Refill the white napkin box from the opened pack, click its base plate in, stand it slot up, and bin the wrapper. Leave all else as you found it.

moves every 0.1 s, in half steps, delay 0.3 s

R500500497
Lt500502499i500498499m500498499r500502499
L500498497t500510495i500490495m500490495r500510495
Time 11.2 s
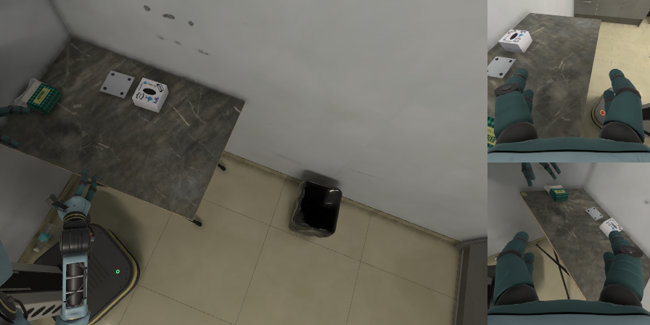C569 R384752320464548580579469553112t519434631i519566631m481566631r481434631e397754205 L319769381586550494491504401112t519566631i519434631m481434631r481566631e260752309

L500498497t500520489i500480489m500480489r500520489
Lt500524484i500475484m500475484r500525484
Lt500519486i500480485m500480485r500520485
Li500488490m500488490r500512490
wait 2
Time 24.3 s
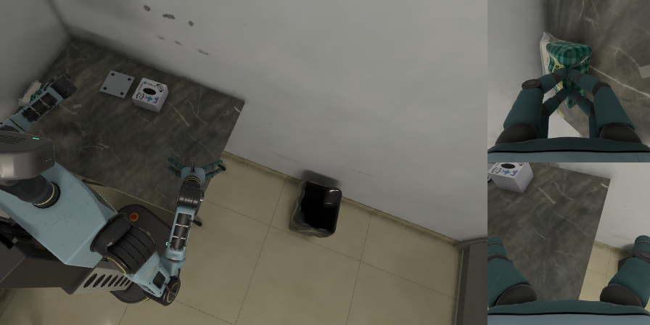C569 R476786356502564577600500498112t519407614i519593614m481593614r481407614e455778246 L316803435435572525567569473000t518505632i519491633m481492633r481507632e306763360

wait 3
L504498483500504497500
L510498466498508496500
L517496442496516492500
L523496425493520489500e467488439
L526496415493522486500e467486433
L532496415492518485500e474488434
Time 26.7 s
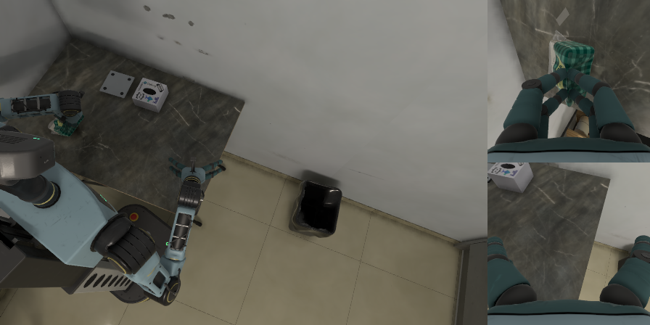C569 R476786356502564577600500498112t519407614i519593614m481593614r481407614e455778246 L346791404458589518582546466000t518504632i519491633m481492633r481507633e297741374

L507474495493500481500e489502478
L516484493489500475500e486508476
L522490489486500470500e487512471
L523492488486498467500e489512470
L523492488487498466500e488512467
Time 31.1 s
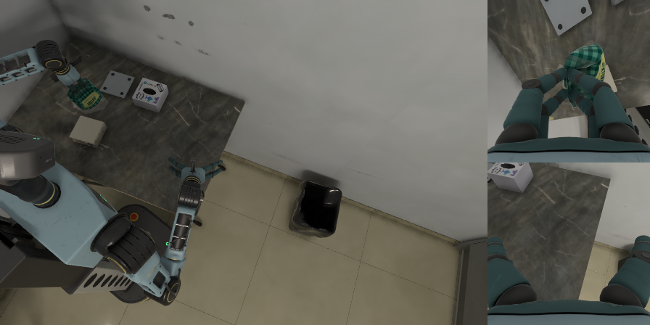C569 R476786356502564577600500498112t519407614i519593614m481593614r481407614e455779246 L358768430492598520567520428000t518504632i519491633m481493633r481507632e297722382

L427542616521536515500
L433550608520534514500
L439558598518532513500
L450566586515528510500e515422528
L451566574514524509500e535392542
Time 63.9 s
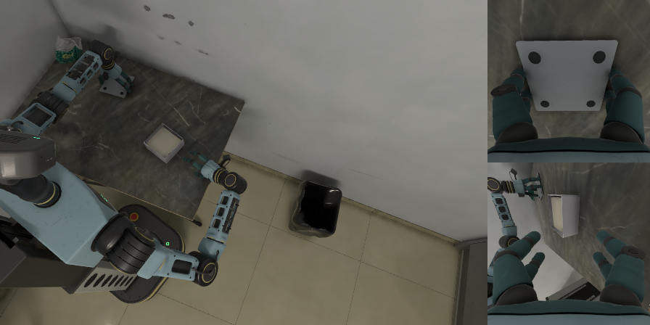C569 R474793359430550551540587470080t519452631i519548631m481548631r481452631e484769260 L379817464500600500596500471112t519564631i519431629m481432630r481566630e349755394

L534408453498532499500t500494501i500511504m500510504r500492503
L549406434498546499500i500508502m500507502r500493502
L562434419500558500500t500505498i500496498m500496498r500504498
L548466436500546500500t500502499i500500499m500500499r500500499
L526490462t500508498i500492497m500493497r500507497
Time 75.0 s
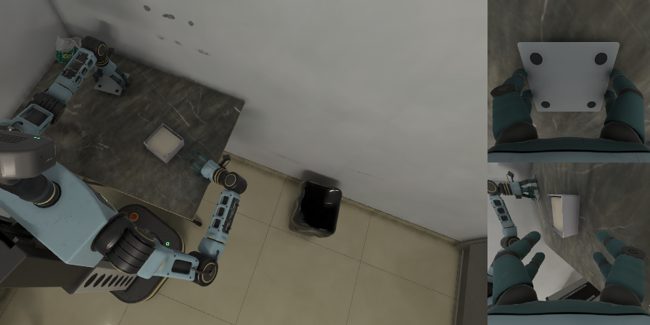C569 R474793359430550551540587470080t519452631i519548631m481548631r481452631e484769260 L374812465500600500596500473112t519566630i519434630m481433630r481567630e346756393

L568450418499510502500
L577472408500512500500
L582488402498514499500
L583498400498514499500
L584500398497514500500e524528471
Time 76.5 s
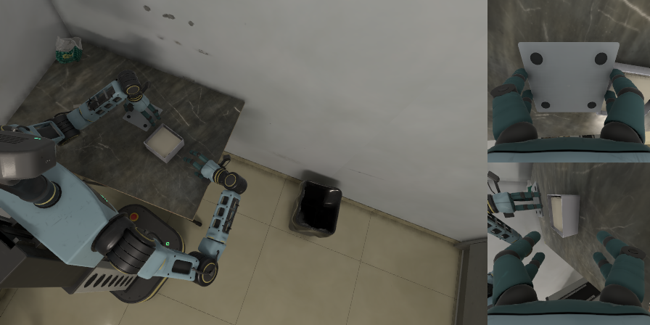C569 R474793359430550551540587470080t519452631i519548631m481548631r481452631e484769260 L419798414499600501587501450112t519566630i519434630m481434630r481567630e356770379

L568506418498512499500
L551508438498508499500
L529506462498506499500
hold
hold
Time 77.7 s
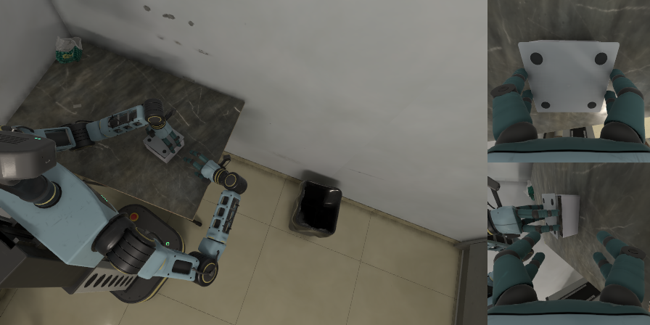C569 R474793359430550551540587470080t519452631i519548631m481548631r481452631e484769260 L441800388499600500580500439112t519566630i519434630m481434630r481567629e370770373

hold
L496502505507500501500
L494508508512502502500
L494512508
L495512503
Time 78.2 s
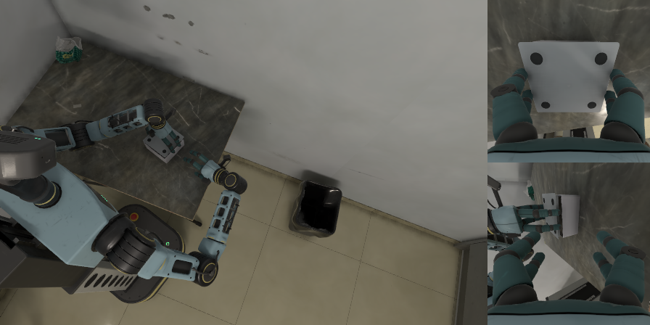C569 R474793359430550551540587470080t519452631i519548631m481548631r481452631e484769260 L440800389499600500580500439112t519566630i519434630m481434630r481567629e370770373

L493508496503500500500
L491506490
L489504485499500502500
L490504487496500505500
L499506486495500506500
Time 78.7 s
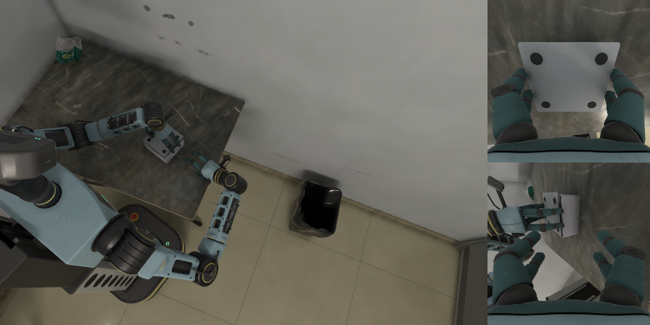C569 R474793359430550551540587470080t519452631i519548631m481548631r481452631e484769260 L439803390499600505579504439112t519566630i519434630m481434630r481567629e369771373

L509506486
L509508489494500498500
L504504495492500494500
Lt499489503i500513504m500507503r500494503
hold
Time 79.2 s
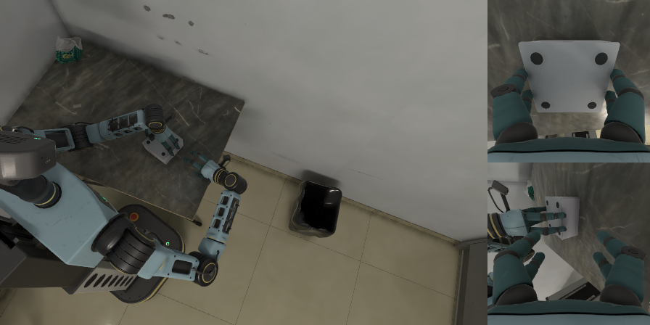C569 R474794359430550551540587470080t519452631i519548631m481548631r481452631e484769260 L439804387496600503579505439112t519566630i519434630m481434630r481567629e369771372

hold
L497498500t500492502i500510503m500505502r500496501
L497494500t500498501i500504501m500502501r500499500
L498480499501500498500t500502500i500499500m500499500r500502499
L498464499t500504500i500497500m500497499r500504499
L498464499t500505498i500495498m500496498r500506498e504486517
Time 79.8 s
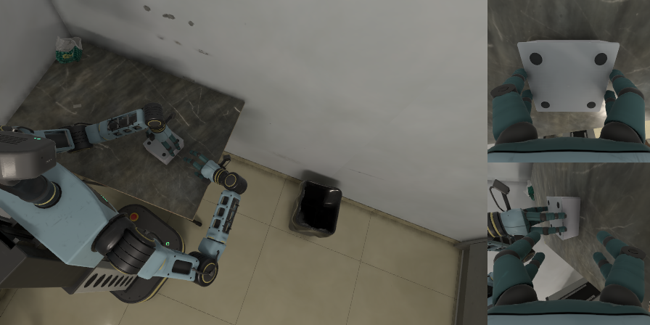C569 R474793359430550551540587470080t519452631i519548631m481548631r481452631e484769260 L440804387499600500579500439112t518565630i519433630m481433630r481567630e369772371

L498472499t500504498r500504498e501484524
L497484500t500502499i500498499m500498499r500501499
hold
Lt500499500i500501500m500501500
Lm500501500
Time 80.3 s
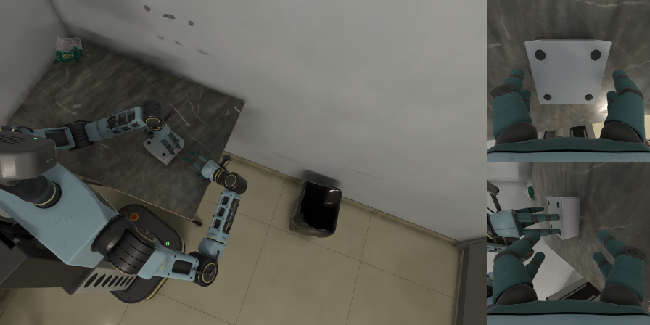C569 R474793359430550551540587470080t519452631i519548631m481548631r481452631e484769260 L440799387500600501579500439112t518571629i519429628m481429629r481572628e369770374

hold
hold
hold
L498498499
L501498498
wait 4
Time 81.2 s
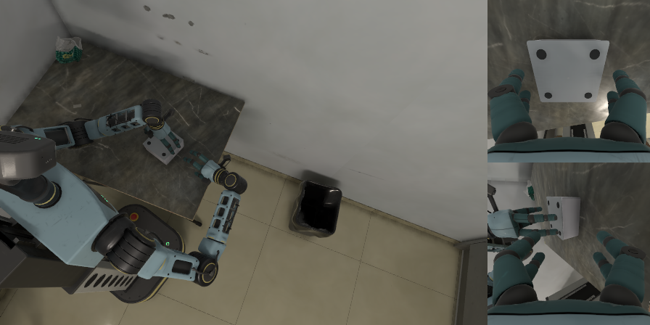C569 R474793359430550551540587470080t519452631i519548631m481548631r481452631e484769260 L440798387500600500579500439112t518570628i519429628m481430628r481571628e369769375

L496498499t500490503i500510503m500510503r500490503
L496496499498500499500
hold
Lt500487501i500515501m500514501r500486501
L497502500t500488500m500512500r500487500e498496506
L497504500t500489500i500512500m500511500r500488500
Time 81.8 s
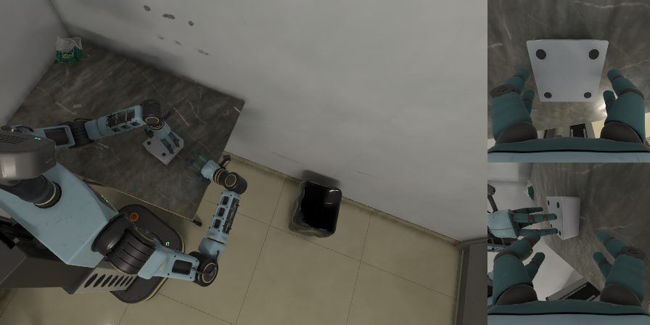C569 R474793359430550551540587470080t519452631i519548631m481548631r481452631e484769260 L440797386500600500579500439109t518562631i519437630m481437631r481564630e369769375

L497508500i500510501m500510501r500489501
L498512499i500503500m500503500r500497500
L497518497t500491500i500514500m500513500r500486500
L497520497t500500499i500499500m500499500r500501500
L498522499t500501500m500498500
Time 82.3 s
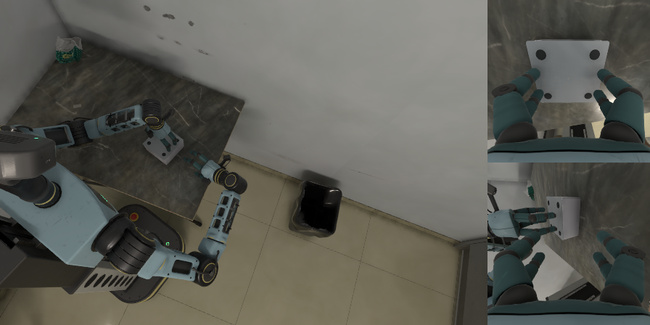C569 R474793359430550551540587470080t519452631i519548631m481548631r481452631e484769260 L440798387500600500579500439080t518548631i519452632m481452632r481548631e369769375

L498520499
L497518500t500502500i500496499m500497499
L497524500m500497499r500503499
L497524500i500496499m500497499r500504499
L496526502r500504500
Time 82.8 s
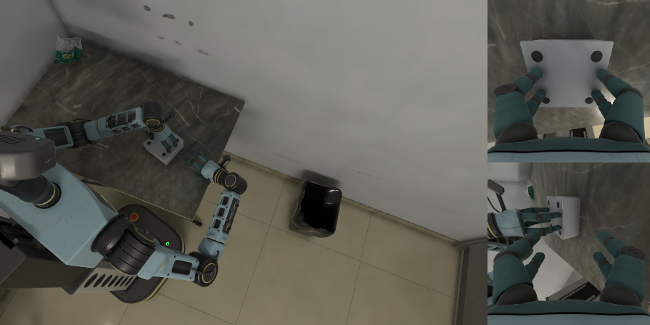C569 R474793359430550551540587470080t519452631i519548631m481548631r481452631e484769260 L440801386500600500579500439077t518548631i519454632m481454632r481545631e368770374

Li500496500m500497500r500505500
L496522502
L496512502m500496501r500505501
L496498502i500495501r500506501
L496478502
L497460500e504488517
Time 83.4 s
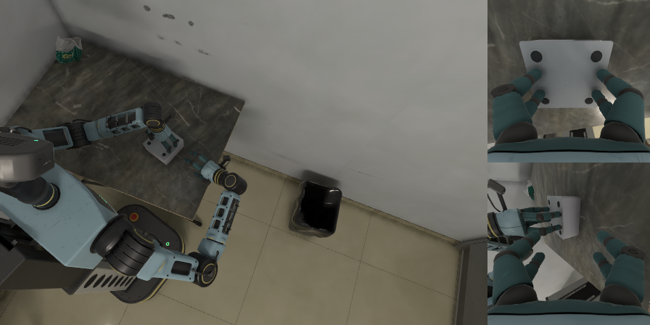C569 R474793359430550552540587470080t519452631i519548631m481548631r481452631e484769260 L440802386500600500579500439078t518548631i519454630m481453630r481546631e368770374

L497458497i500501500m500501500r500499500e504486517
Li500503500r500497500e503490513
Lm500502500
hold
Lm500501500
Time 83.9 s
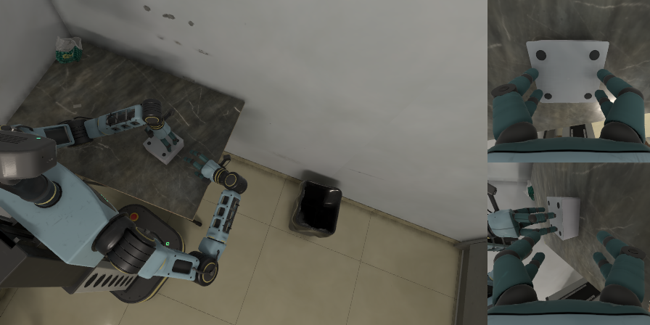C569 R474793359430550551540587470080t519452631i519548631m481548631r481452631e484769260 L440797387500600500579500439083t518548631i519449631m481450631r481551631e369769376

R497500500t500506500i500494500m500493500r500506500 L497498500498500499500t500494500i500505500m500506500r500495500
R492502504502500501500t500512500i500488500m500487500r500512500 L489490507494500492500t500487500i500512500m500512500r500489500e480498512
R487504510503500503500t500512500i500488500m500487500 L480484512487500481500m500512500r500489500e457496524
R477506518503500505500t500512500i500488500m500488500r500512500 L468478523476500467500t500488500i500511500m500512500r500489500e422494534
R470508524505502507500t500512500i500488500m500488500r500512500 L457478529468500458500t500488500i500512500m500512500r500489500e397494534
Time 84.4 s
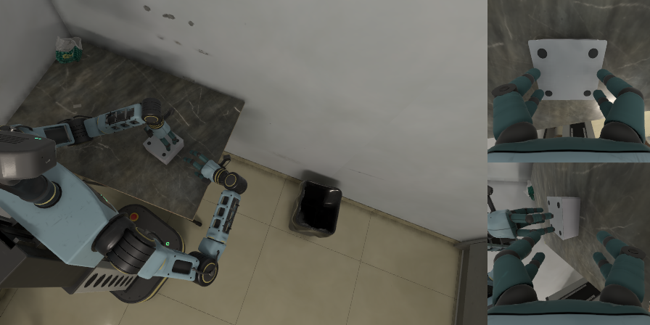C569 R474793359430550551540587470078t519453631i519547631m481547631r481453631e484769260 L440796386500600499579499439079t518547631i519452631m481452631r481548631e369768377

R464510527506502508500t500512500i500488500m500488500r500512500 L451484534460500451500t500488500i500512500m500512500r500488500e383494522
R464512527506502508500t500512500i500488500m500488500r500512500 L449492536460500448500t500488500i500512500m500512500r500488500e388502500
R464512527508502509500t500512500i500488500m500488500r500513500 L451498534460498448500t500488500i500512500m500512500r500487500e399510481
R467512527508502509500t500512500i500487500m500488500r500513500 L452502536460498448500t500488500i500513500m500513500r500487500
R474512522t500510500i500487500m500488500r500512500 L452506536460498448500t500490500i500513500m500513500r500487500
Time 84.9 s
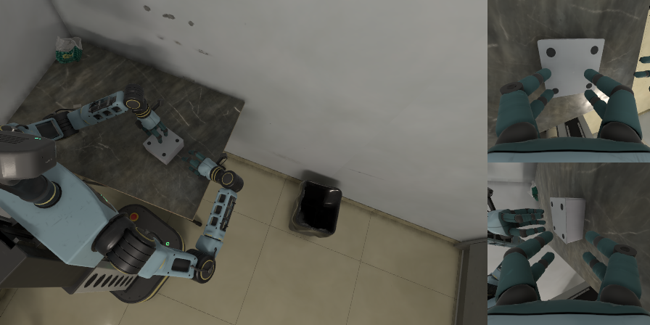C569 R470795363428545553536589473041t519472631i519530631m481529631r481470631e482771262 L434792391523595482575470442042t518528631i519469631m481469631r481532632e352767382

R477508518505500504500t500506498i500490497m500490497r500510497 L452510536461498447500t500495500i500506500m500506500r500494500
R487504510503500503500t500503500i500496500m500496500r500505500 L452520536463498448500t500497500i500506500m500506500r500493500
Rt500507497i500489495m500490496r500511495 L453528534463500451500t500497499i500505498m500505498r500494498
R498500499t500515493i500479489m500480490r500521489 L461532528468500458500t500492497i500513495m500513495r500487495
Rt500502499i500496499m500496499r500504499 L471528520476500467500t500499500i500502500m500501500r500498500
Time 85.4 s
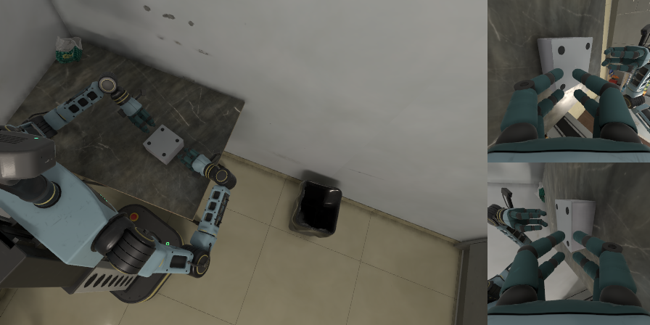C569 R463798369426539556531592476008t519488631i519513631m481512631r481487631e478774266 L425792398557570456555428458010t518512631i519486632m481486631r481515632e334770376

Rt500501500i500497499m500497499r500504499 L484518510485498480500t500502501r500501501
Rt500496502i500504502m500504502r500496502
Rt500499501i500501501m500500501r500499500 L498502499m500498501
Rt500497502i500504503m500503502r500496502
Ri500503502
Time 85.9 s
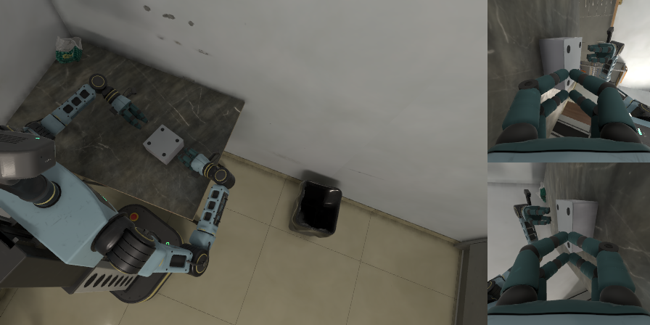C569 R463798369426538556530593477000t519492629i519506629m481507629r481494629e477775267 L417797404574539444531408477001t518509630i519492630m481491630r481509630e333773371

hold
hold
R492514504 L506516492500502500500
R484532507 L514532486
R476550514 L521552481500502500500
R472560518 L525560479
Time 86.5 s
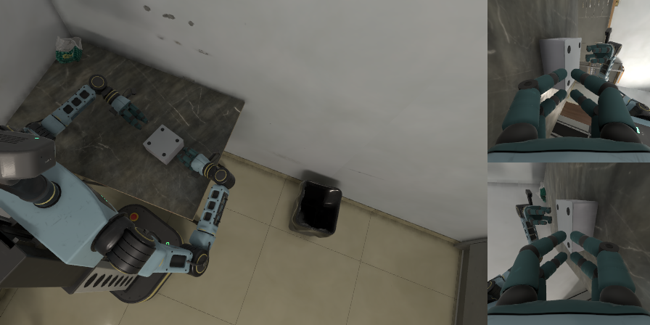C569 R463798369426538556530593477004t519489631i519510631m481510631r481490631e477775266 L417798404574537444530407478004t518511631i519490631m481490631r481510631e333773371

R473556519 L526556478
R473542517 L524542478
R477522515 L521524481
R483510512 L516508484
R487502510 L513502487
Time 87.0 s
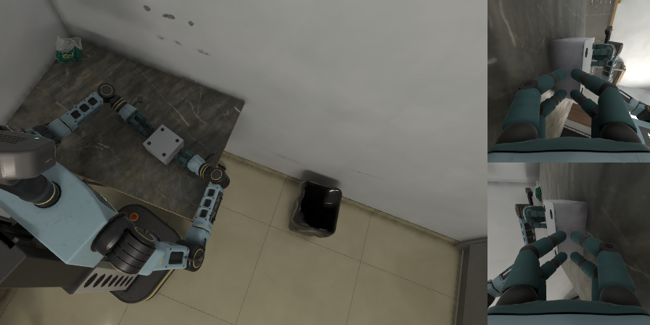C569 R458809373426537556530593477004t519489631i519510631m481510631r481490631e473777270 L422809400574537443530407478004t518511631i519490631m481490631r481510631e337775370

R489500507 L510500491
R492498504 L508498491
R492496504 L506496492
R493488502503500505500r500497501 L505488494497502495500r500503501
R493478502509500510500t500497501 L505478494493502489500t500504502r500504502
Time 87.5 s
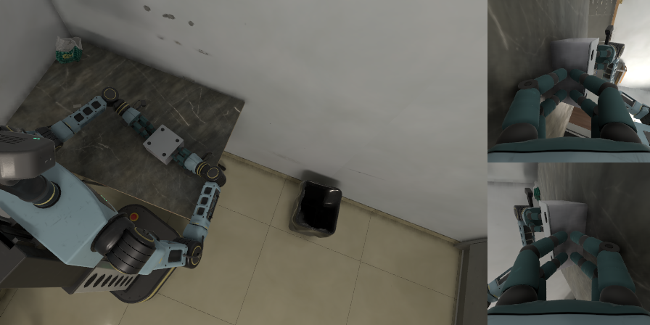C569 R455811375426538556530593477002t519491630i519510631m481510631r481491630e472777273 L425811398574537444530407477002t518509630i519490631m481490631r481509630e339775369

R493460502516500521500t500495502r500495502 L505460494485500480500t500505502r500505502
R493448502523500529500 L505448491479500472500t500506503r500506503
R492442504524500533500t499493503r500493503 L505442491476500467500t500507503r500507503
R491446505526500532500 L508446491474502465500t500508503
R491456505523500529500t499492503r500492503 L509458492477502471500r500508503
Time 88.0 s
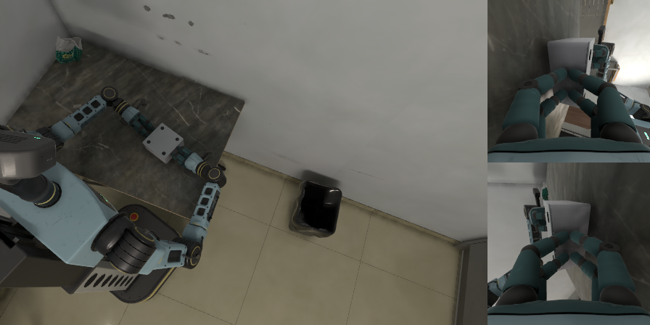C569 R454806375424529558523596483001t519493630i519510631m481510631r481493629e471778272 L425806398576529442523404482001t518507630i519490631m481490631r481507630e340776368

R489470504519500524500t500492503r500492503 L509470492481502476500t500508503r500508503
Rt500492503r500492503 Lt500508503r500508503
Rt500492502m500501500r500492503 Lr500508503
R489496504503498503500t500493502i500501500
Li500499500
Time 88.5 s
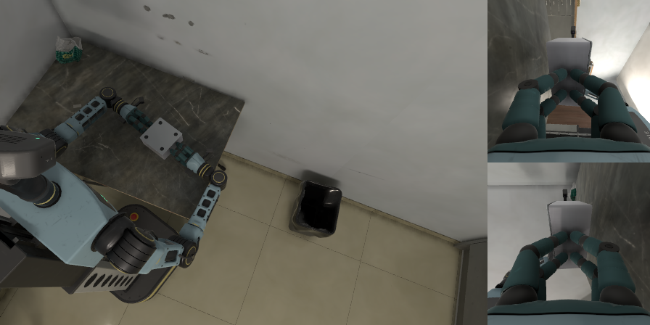C569 R455797376421503561502600498003t518491631i519510631m481509631r481491630e467779274 L425797398579502439502400499003t518510631i519490631m481490631r481509631e343777367

hold
L509498489501500498500
R489496504t500501500i500497499m500497499r500502500
Rt500506498i500491497m500491497r500509497 Lt501504502r500505502
R489496504503500497500t500509496i500486494m500486494r500514494 L509498489504502498500
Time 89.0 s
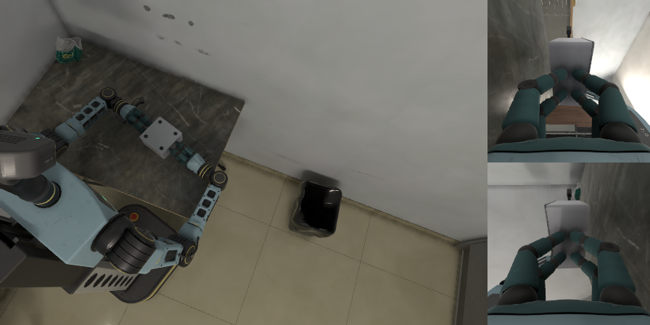C569 R455796376421500561500600500006t518488631i519510631m481510631r481488631e466779275 L425796398579500439500400500006t518512631i519490631m481490631r481511631e344777367

R489498504518500484500i500489495m500489495 L508498491520502485500t501502501
R490498502542500468500t500502499i500494497m500494497r500506498 L508498491541502469500t500501501r500503501
R490498502568500447500t500501500i500496498m500496498r500504499 L508498491566500448500m500498501
R492496504586500434500r500503499 L508498491586500434500t500500501i500498501r500501500
R491496505597500427500 L508496491597500424500t500499500m500497501
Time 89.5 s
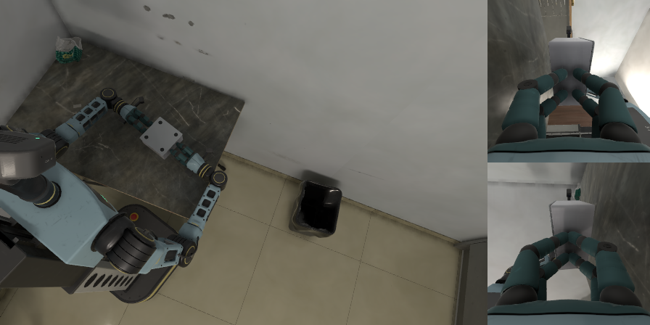C569 R454796376421500561505600506000t518494628i519505629m481506629r481494629e466779274 L425796398579500439495400493007t519513632i519490630m481491630r481513632e344777367

R491496505601498423500r500503499 L506496492601502423500
R489498504602500421500 L506498489601502423500i500499501m500498501r500499500
R490498502602500421500m500495498r500504499 L508498491602502421500t500500499r500497499
R490498502604500422500i500495498 L506498489602502421500
R492496504604498422500m500494498 L508496491602502421500t500499499
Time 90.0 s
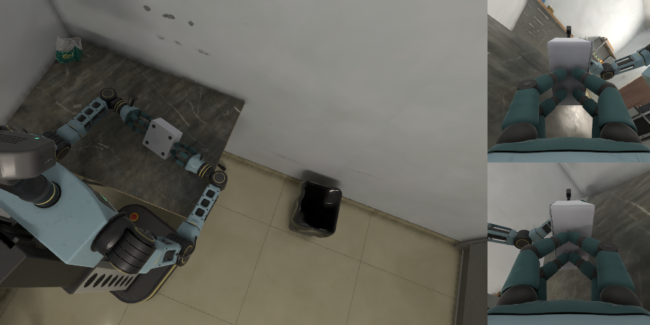C569 R454796376421500561548562562000t518494628i519506629m481506629r481494628e464780275 L425796398579500439452438438006t519512632i519489631m481489631r481514632e346777366

R492496506602498421500r500505499 L506496489602502421500
R492496506601500423500 L508498491602502421500
R491498505602500424500 L506498489602502421500m500498502
R492498504604500422500m500495498r500504499 L508498491602502421500i500498502
R492496504604500422500i500496498r500503499 L506498489602502421500m500497502
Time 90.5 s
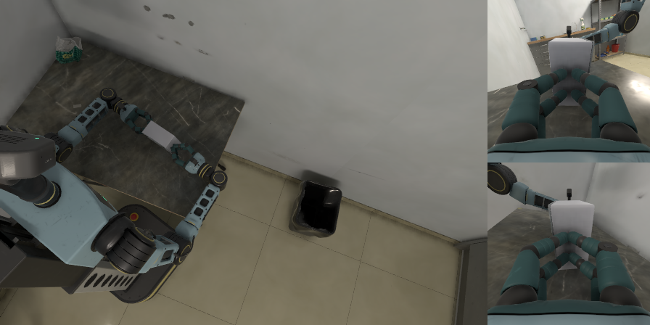C569 R454796375420500560558471576000t518493629i519506629m481506629r481494629e461780277 L425796398580500440442529424005t519511631i519490631m481490631r481511631e347778365

R492496504600500424500t500501500m500496498 L506498489600502424500i500497502m500496502
R491496505589500434500i500497499 L506498489589502434500
R491496505573500444500t500500501 L508500491573502446500i500496502m500495502
R491502505543500458500 L506506492551502470500
R492510504514500470500t500501500 L506514492534502494500i500495502
